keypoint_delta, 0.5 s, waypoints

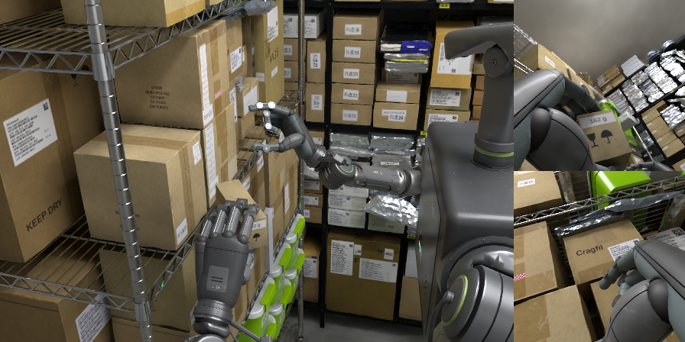R -18 501 1253, -94 -16 -29, -5 -80 59, 53, tips 18 7 148, 18 105 149, 7 52 89, -12 48 79, -25 46 71. L -30 536 844, 27 1 96, -3 100 0, 62, tips 18 -14 148, 25 -94 149, 5 -95 149, -14 -94 144, -33 -91 130. Camera 1821, -2 44 90, 100 3 0

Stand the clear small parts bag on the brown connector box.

R511454621473499584508548634t500500500i500500500m500500501r500499500l501500500 L500500500500485499499514499t498482498i500509499m500506499r500503500l500500500
